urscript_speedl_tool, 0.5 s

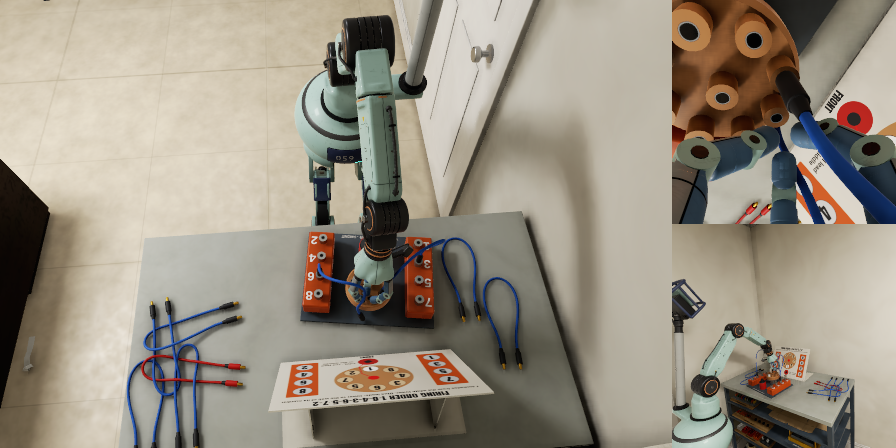R 70 1082 413, -11 94 -31, 1 -31 -95, 11, tips 0 -13 147, 15 5 146, -11 6 146. Base. Camera 1213, 0 87 49, 100 0 0

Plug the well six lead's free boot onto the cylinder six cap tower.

speedl(in_tool([0.000, 0.000, 0.000, 0.00, 0.00, 0.00]), a=5)
rq_move(240)
set_thumb([0.000, 0.000, 0.000])
set_index([-0.007, 0.002, 0.000])
set_middle([0.000, 0.000, 0.000])
set_base([0.000, 0.000, 0.000])
